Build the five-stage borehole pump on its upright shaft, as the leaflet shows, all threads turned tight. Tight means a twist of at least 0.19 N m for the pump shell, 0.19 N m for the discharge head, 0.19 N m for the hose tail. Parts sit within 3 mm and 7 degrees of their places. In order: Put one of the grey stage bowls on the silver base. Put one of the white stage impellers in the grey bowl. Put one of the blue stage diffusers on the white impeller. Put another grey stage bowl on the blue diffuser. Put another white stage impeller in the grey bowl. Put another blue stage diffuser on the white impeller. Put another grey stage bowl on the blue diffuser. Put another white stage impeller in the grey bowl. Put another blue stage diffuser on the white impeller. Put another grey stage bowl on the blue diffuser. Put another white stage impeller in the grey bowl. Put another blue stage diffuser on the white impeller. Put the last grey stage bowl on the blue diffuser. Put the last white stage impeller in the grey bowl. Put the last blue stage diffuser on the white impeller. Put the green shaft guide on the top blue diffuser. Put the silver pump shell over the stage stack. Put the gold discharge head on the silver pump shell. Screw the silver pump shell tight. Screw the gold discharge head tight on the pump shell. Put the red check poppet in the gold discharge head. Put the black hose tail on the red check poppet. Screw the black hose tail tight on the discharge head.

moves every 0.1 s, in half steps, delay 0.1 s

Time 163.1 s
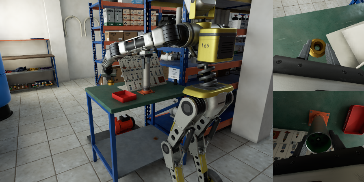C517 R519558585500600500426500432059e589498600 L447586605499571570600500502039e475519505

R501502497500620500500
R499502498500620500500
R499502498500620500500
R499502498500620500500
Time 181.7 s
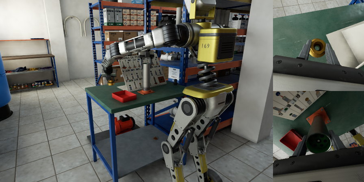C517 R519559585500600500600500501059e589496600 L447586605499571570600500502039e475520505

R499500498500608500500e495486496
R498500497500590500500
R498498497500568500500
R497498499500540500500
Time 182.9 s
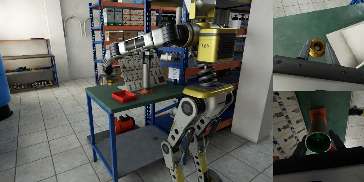C517 R519559584500600500556500417059e589493600 L447586605499571570600500502039e475520505

hold
hold
R500500500502502499517 L511482492
L526464485
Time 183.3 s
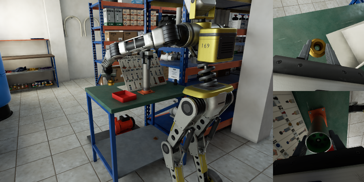C517 R519559585500600500554500416059e589493600 L448585604499571570600500502039e474518504

L544442472503502501500
R502496499500498500500 L557426460502504499500
R502482499500488500500 L567416453500506500500
R500466500500474500500 L573412454500506500500
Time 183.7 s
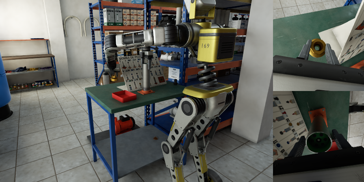C517 R519558585500600500556500417076e589493600 L459571596500571571600500500039e470505492

R500444500500456500500 L579414460500506500500
R507430500500440500464 L584414466502506499500
R541440506500424500500 L589418477502508499500
R575462514500414500500 L594420488500510500500
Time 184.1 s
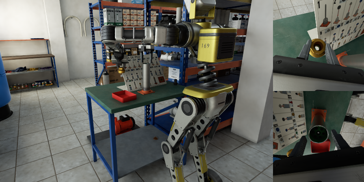C517 R522546585500600500585500448040e592487601 L476554589503571571600500496039e469497481

R604478520500408500500 L599424499500510500500
R617486521500404500500 L603428504501510502500e503468518
R621490523503402501500 L603436504501512502500
R621492523507404500500 L602448500500512500500
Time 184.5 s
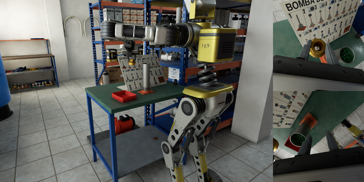C517 R545542590499600501599501515040e614485613 L498540589508571570599501488039e470491483

R619492524516404506500 L598472493502510499500
R616490527524404513500 L589492487502508499500
R608490525526408521500 L569504484500508500500
R600490521524414527500 L548504489
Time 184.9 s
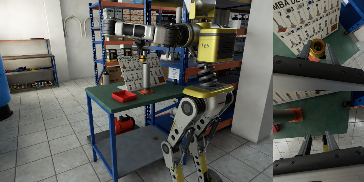C517 R570540595485598512566501575040e644487617 L516537587513571569598500482039e470490488

R592490517519420531500 L526504492
R585490514514424531500 L509500496
R580490510509430528500
R576492508505434521500
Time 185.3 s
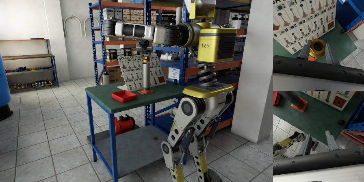C517 R588537598457590506516501599040e683496603 L519538586513571569598500481039e470490490

R576492508501436516500
R577492510499436516500 L500498500
R578492507496436515500
R564492504496446512500
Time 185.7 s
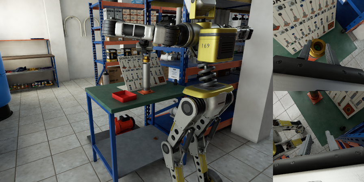C517 R604536600449584483471501596040e700499584 L519538586513571569598500481039e470490490

R544494501498462508500
R523498498501480504500
hold
hold
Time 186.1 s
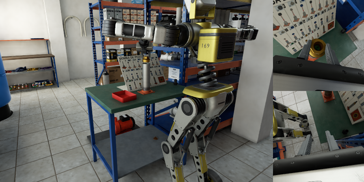C517 R611535600449582474454499589040e702499581 L519538586513571569598500481039e470490490

R500502500499500498500
hold
R500500500
L500504500
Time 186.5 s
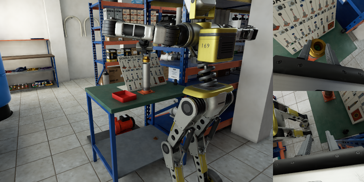C517 R611535600449582473454500589040e702499581 L519538586513571569598500481039e470490490

L499514498e500502500
L501518497e500502500
L502514499
L502512499
